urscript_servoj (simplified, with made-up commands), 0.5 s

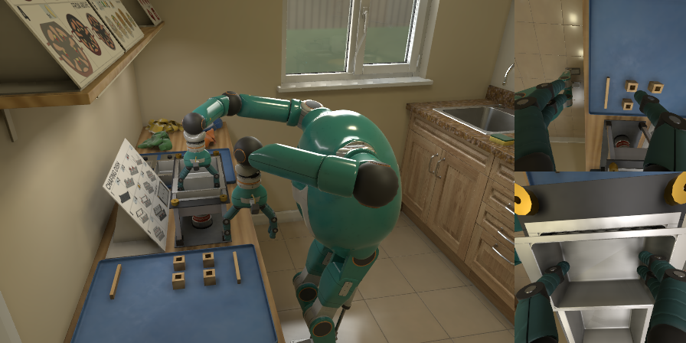R joints 107 33 -76 78 -79 91 -112, 488 7 171, -1 1 -100, 100 0 -1, 100, tips 0 -55 147, 12 62 146, -12 63 146. L joints 99 99 -75 122 -71 90 46, 359 342 204, 1 1 -100, 100 1 1, 100, tips 0 59 145, 12 -58 147, -12 -58 147. Torso joints 475. Base. Camera 456 1148 775, -13 -89 -43, -99 15 -1
right: servoj([1.8747, 0.5707, -1.3255, 1.3636, -1.3708, 1.5908, -1.9500])
right: rq_move(53)
right: set_thumb([0.000, -0.055, 0.147])
right: set_index([0.012, 0.062, 0.146])
right: set_middle([-0.012, 0.063, 0.146])
left: servoj([1.7292, 1.7275, -1.3118, 2.1218, -1.2366, 1.5743, 0.7952])
left: rq_move(53)
left: set_thumb([0.000, 0.059, 0.145])
left: set_index([0.012, -0.058, 0.147])
left: set_middle([-0.012, -0.058, 0.147])
set_torso([0.475])
set_base([0.000, 0.000, 0.0000])

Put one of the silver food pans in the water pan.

right: servoj([1.8552, 0.5679, -1.3352, 1.3715, -1.3867, 1.5716, -1.9474])
right: rq_move(3)
right: set_thumb([0.000, -0.067, 0.145])
right: set_index([0.012, 0.073, 0.143])
right: set_middle([-0.012, 0.073, 0.143])
left: rq_move(52)
left: set_index([0.012, -0.058, 0.146])
left: set_middle([-0.012, -0.058, 0.146])
set_base([0.000, 0.000, 0.0002])
